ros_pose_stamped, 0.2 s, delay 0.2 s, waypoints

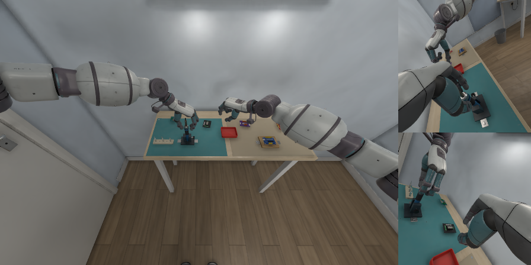R 775 -146 928, 27 26 -93, 65 66 38, 16, tips 21 32 153, 23 83 154, 9 54 93. L 701 69 916, -1 0 -100, -9 100 0, 33, tips 21 -31 153, 34 -85 155, 8 -85 155. Base. Head 0 49. Camera 192 0 1444, 66 0 -75, 0 -100 0
right_pose: {position: {x: 0.7745, y: -0.1460, z: 0.9280}, orientation: {x: 0.373, y: 0.908, z: 0.177, w: 0.075}}
right_gripper: {position: 0.0158}
right_thumb: {thumb_x: 0.0213, thumb_y: 0.0324, thumb_z: 0.1535}
right_index: {index_x: 0.0228, index_y: 0.0830, index_z: 0.1545}
right_middle: {middle_x: 0.0088, middle_y: 0.0543, middle_z: 0.0929}
left_pose: {position: {x: 0.7006, y: 0.0686, z: 0.9164}, orientation: {x: 0.043, y: -0.999, z: -0.001, w: 0.006}}
left_gripper: {position: 0.0332}
left_thumb: {thumb_x: 0.0213, thumb_y: -0.0312, thumb_z: 0.1533}
left_index: {index_x: 0.0336, index_y: -0.0849, index_z: 0.1547}
left_middle: {middle_x: 0.0085, middle_y: -0.0845, middle_z: 0.1549}
base: {forward: 0.0000, left: 0.0000, turn_left: 0.000}
head: {pan: -0.001, tilt: 0.850}

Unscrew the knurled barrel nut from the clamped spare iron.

right_pose: {position: {x: 0.7744, y: -0.1459, z: 0.9279}, orientation: {x: 0.373, y: 0.908, z: 0.177, w: 0.075}}
right_gripper: {position: 0.0161}
right_thumb: {thumb_x: 0.0209, thumb_y: 0.0320, thumb_z: 0.1526}
right_index: {index_x: 0.0223, index_y: 0.0833, index_z: 0.1545}
right_middle: {middle_x: 0.0088, middle_y: 0.0542, middle_z: 0.0932}
left_pose: {position: {x: 0.7017, y: 0.0691, z: 0.9148}, orientation: {x: -0.333, y: -0.943, z: 0.000, w: 0.007}}
left_gripper: {position: 0.0336}
left_thumb: {thumb_x: 0.0219, thumb_y: -0.0308, thumb_z: 0.1533}
left_index: {index_x: 0.0337, index_y: -0.0851, index_z: 0.1549}
left_middle: {middle_x: 0.0085, middle_y: -0.0854, middle_z: 0.1550}
base: {forward: -0.0001, left: 0.0000, turn_left: 0.000}
